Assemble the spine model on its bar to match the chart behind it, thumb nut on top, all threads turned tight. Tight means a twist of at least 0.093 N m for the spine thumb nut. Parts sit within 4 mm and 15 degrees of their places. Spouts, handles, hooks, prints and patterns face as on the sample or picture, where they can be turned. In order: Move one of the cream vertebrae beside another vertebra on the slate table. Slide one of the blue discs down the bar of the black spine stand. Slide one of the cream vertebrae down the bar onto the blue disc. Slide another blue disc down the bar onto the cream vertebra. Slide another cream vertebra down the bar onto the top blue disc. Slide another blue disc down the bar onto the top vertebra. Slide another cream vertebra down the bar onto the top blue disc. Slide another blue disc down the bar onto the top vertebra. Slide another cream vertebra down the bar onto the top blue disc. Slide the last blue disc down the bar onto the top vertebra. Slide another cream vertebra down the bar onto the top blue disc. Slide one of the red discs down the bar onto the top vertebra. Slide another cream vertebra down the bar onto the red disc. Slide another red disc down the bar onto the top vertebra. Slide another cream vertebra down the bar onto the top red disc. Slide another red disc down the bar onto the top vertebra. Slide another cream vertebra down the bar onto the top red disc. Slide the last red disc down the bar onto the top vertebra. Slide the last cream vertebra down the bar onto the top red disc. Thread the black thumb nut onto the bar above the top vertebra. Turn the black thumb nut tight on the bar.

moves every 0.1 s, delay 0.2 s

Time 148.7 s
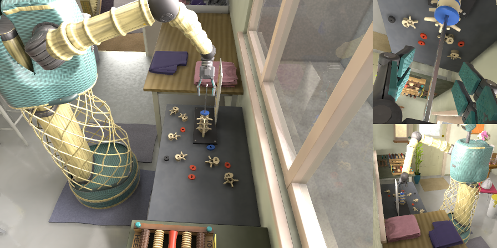C546 R531712517497577436600500495067e482581483

R512476452499497500500
R516483451500497500500e489486468
R519493451500496500500
R521504453499496500500
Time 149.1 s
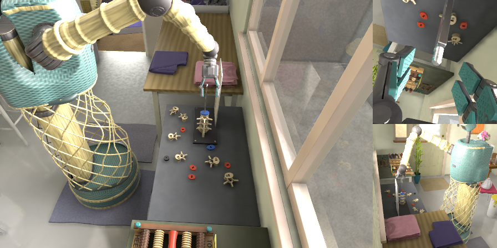C546 R535697496500577436600500500067e477570467

R523517457499497500500
R523529462500497500500
R521538468500496500500
R517545474499496499500
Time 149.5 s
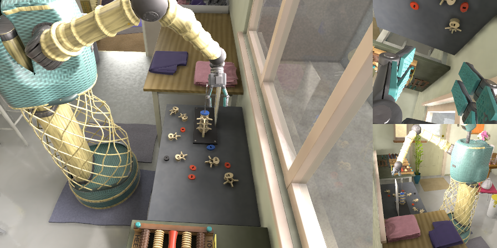C546 R544698476503577436600500505067e476572455

R514548478500496499500
R512550481500496499500
R511551482500496499500
R509553482500496500500
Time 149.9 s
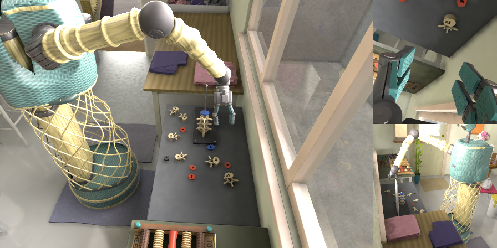C546 R552716463506577437599500510067e480585452

R507552482500496500500
R507552482500496499500
R506552482501496499500
R506551481501496499500
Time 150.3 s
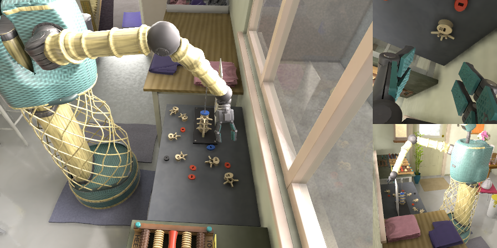C546 R556738454509577437599501516067e485601452

R506550480500496499500
R507548479500497499500
R506541481
R504530485
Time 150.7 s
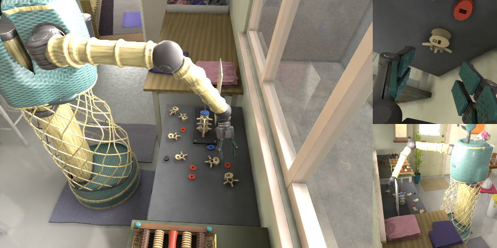C546 R559760445513577437598500521067e487619452

R502518491
R501508497
R500501501500499500500
hold
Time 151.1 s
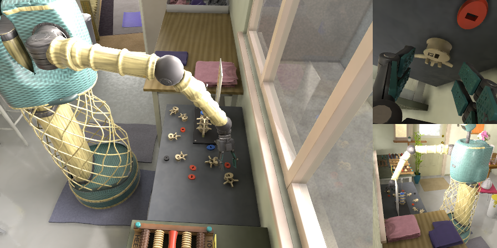C546 R561774438514577438598500522067e487631451

hold
hold
R501508494
R503516487
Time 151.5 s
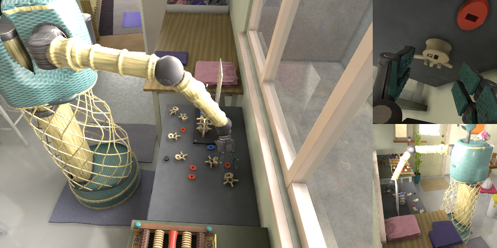C546 R561774438514577438597500522067e487632452

R503520484
R503518485
R502514488
R502510492500500499475
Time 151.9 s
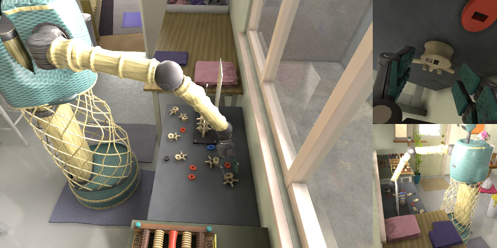C546 R563780434514577438598500522067e487638451

R501505496
R500502498
hold
hold
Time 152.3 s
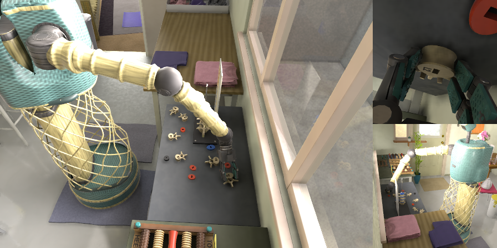C546 R564785430514577438598500522047e486643450

hold
R499487502
R497472504
R496457510
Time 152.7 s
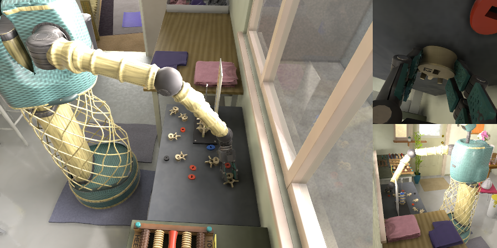C546 R563784430514577438598500522047e486643450

R493450516
R491447521e499449498
R490448522500502501500e498451502
R490449524500503501500e496454502
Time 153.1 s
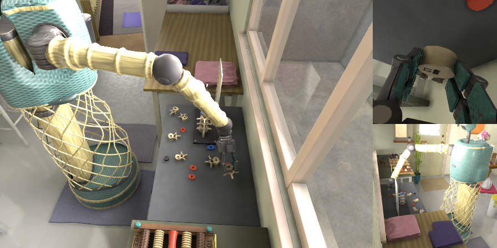C546 R561766434515577438597499523047e486627447

R490449526500504501500
R490450527499505500500
R490450529499505500500
R490451530500505501500
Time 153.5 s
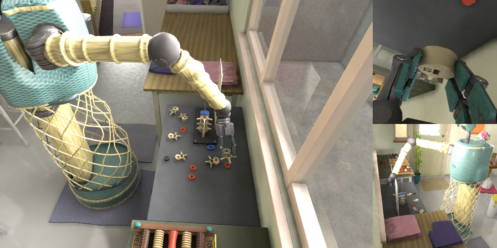C546 R557745444513577438598499519047e485607447

R490451530500505501500
R489452530500504500500
R489452532500504500500
R490453534499505501500
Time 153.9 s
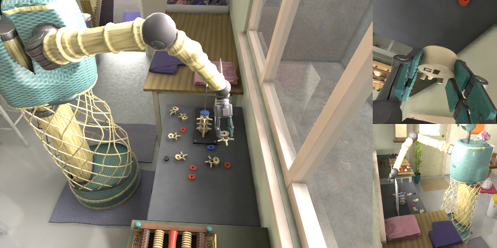C546 R553727455509577437599500513047e482591449

R490454535499505501500
R489455536500505500500
R487457537500505500500
R486460539500504501500
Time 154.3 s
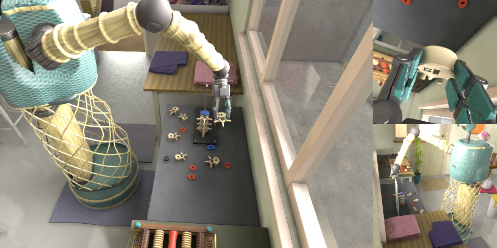C546 R548707469505577436600500507047e478578453

R486463542500504501500
R484468546500505500500
R482473549500505500500
R481479549500504501500
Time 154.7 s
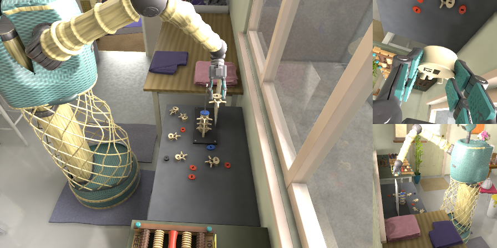C546 R541688487500577436600500500047e474568459

R482484547500503501500e498491531
R485491539
R489495529500501500500
R494498515
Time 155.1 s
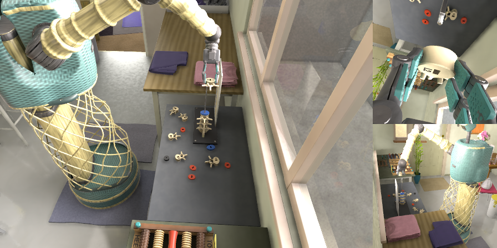C546 R534680505497577436600500496047e473562471

hold
hold
hold
R500508502
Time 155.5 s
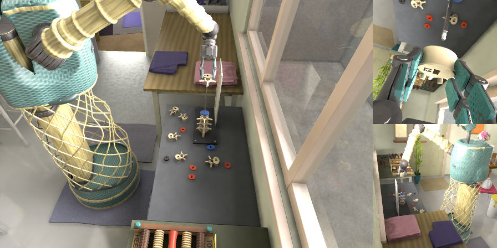C546 R531679513497577436600500495047e473562476

R500517503
R500519502499500500500
R501514500
R500512500
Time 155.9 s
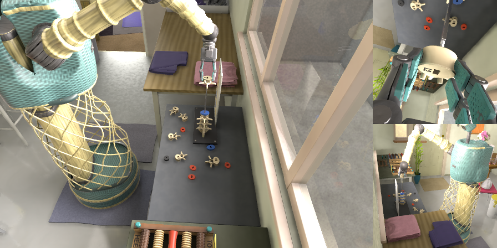C546 R531684513496577436600500495047e474564477

R499512500
R499515501
R500521501
R500530500
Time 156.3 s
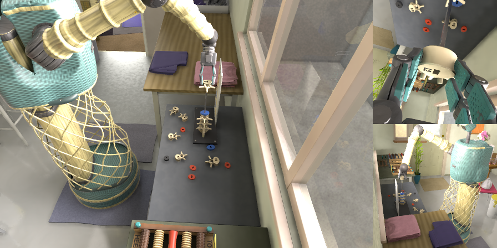C546 R531689513496577436600500494047e476568478

R500537500
R500541501
R500542501
R499542500
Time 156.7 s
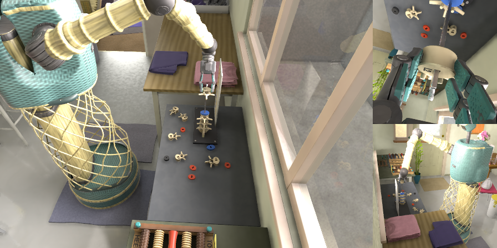C546 R532703513496577436600500494047e480575481

R499542500
R499542500
R500541501
R500534501e506524510
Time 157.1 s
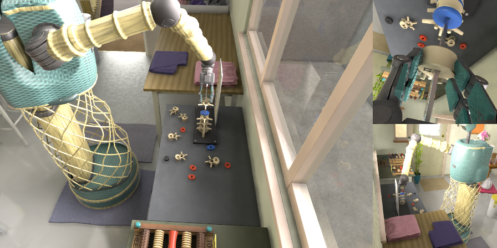C546 R532720513496576436600500494047e485588485

R500526500e504518508
R499517500
R499511500
R500505501
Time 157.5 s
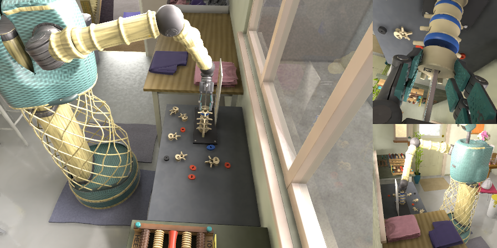C546 R532736513496577436600500494047e487599489

hold
hold
R500501500500500500515
hold
hold
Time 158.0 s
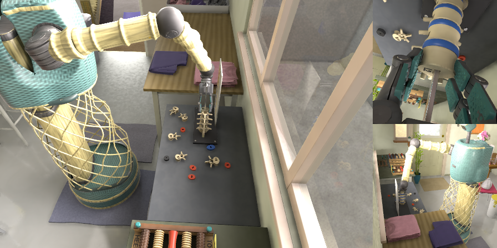C546 R532738513496577436600500494047e488601489

hold
R500497502
R500490509
R501480517
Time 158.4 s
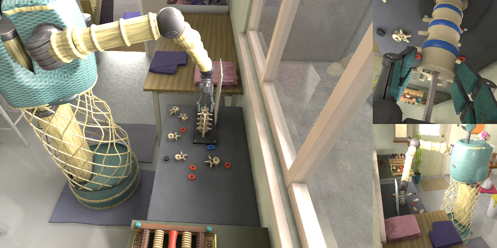C546 R532738513496577436600500494062e488601489

R501470524
R501466528
R501470525
R501479518
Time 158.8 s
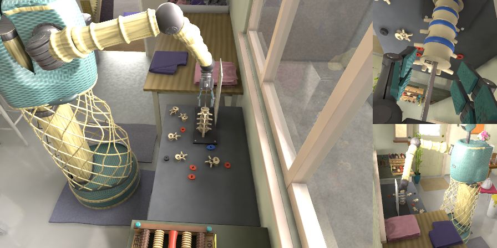C546 R532730520497577436600500495062e487597492

R500490509
hold
hold
hold
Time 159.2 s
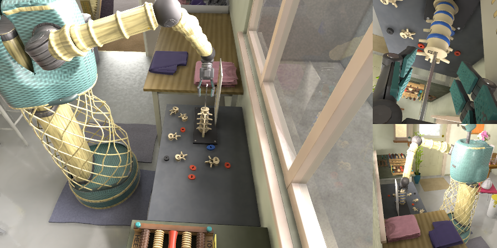C546 R532721528497577436600500495062e485592495

hold
R499486507500500500511
R499472512500498500500
R498460512500493500500
R496456507500488500500
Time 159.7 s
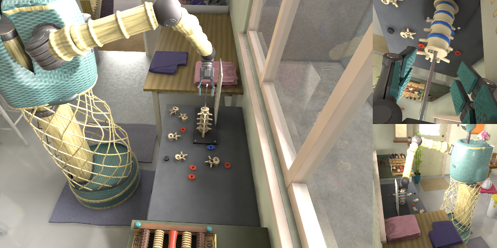C546 R532719528496577436600500495064e485591495

R497457501500485500500e485459492
R497463496500482501500
R498467494500481501500
R498469493500482500500
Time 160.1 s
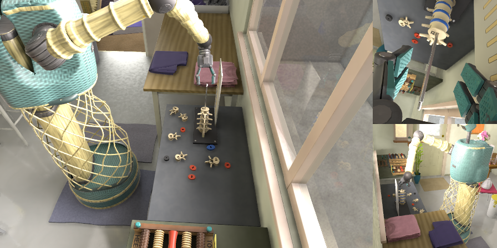C546 R531701532507577436599500511073e480576493

R498470490500482500500
R499471488500481500500
R500473485500481500500
R500475483499481500500
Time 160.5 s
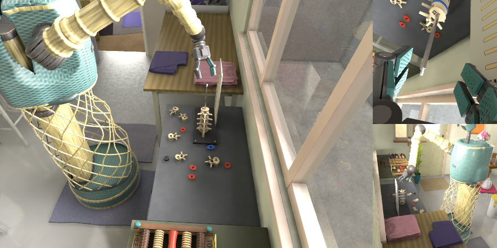C546 R531688528524577441592500538073e473562485

R501477480499482500500
R501479479500482500500
R503483476500481501500
R504487473500481501500
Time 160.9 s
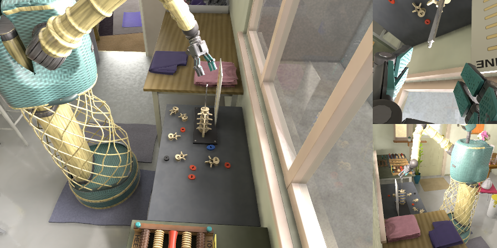C546 R531677521540577450578500563073e466551472

R506493471500481500500
R507498471500482500500
R507504472500482500500
R508508473500481500500
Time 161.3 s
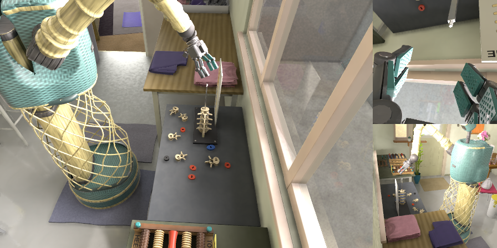C546 R532671510553577464556500583073e458546454

R509513474500481500500
R509516476500481500500
R508518478500481500500
R508520480500481500500
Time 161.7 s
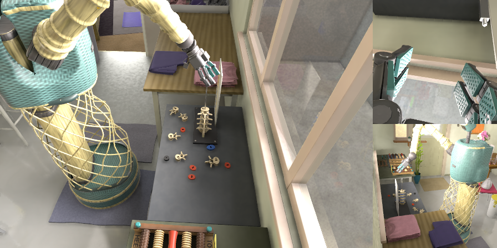C546 R536674498561577480531500595073e454548436

R508522482500481500500e495523463
R507523483500481500500e496524465
R507525483501482500500e496522470
R507525485501481500500e497522475
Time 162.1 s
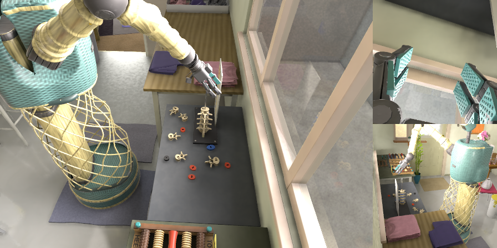C546 R539682490564577496506500600073e451556420

R506526487500481500500
R506526488500481499500
R505528489500481500500
R505527489500481500500
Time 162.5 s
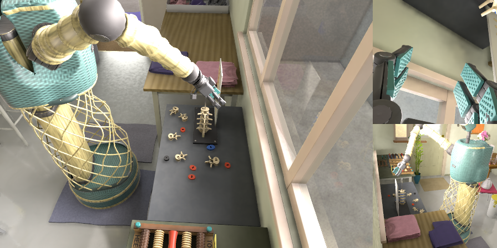C546 R543694483562577516474500597073e450565410

R505528491500481500500
R504528492501481500500
R503529493501481500500
R503530493500482500500
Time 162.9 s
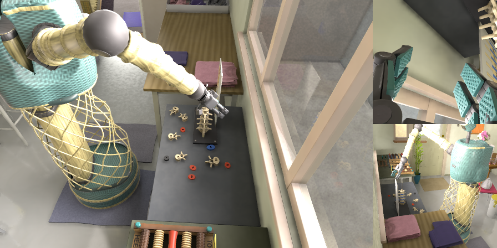C546 R545706478555577533448500585073e452574406

R503530494500482500500
R503529496500481500500
R502529497500481500500e513524504
R501530497500481500500e515526507
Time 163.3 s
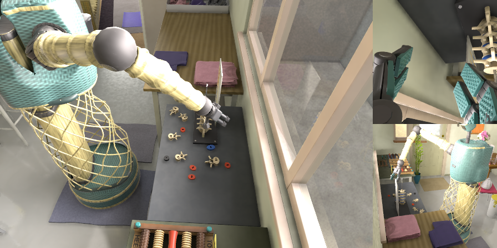C546 R547719475543577548426499567073e456584404

R500531497500481500500e515528507
R500531498500481500500e515530508
R500530499500482500500e515530510
R499530500500482500500e515530512
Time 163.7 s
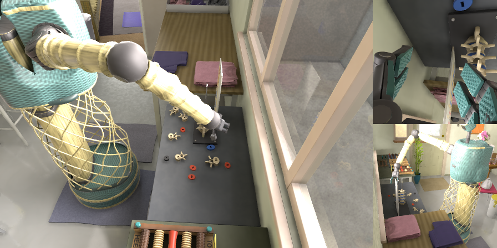C546 R547731473529577557412499547073e463596407

R498530501500481500500e515530514
R497531502500481500500e515531516
R496533503500482500500e516533519
R496535504501482500500
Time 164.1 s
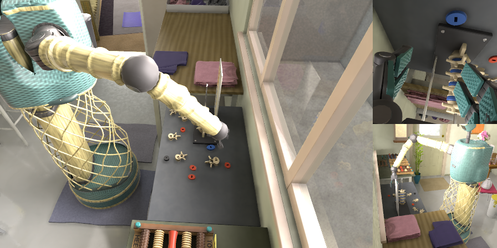C546 R547744473512577563402499520073e470609412

R494540506500484500500
R493543508500487499500
R493537508500492499500
R494526507
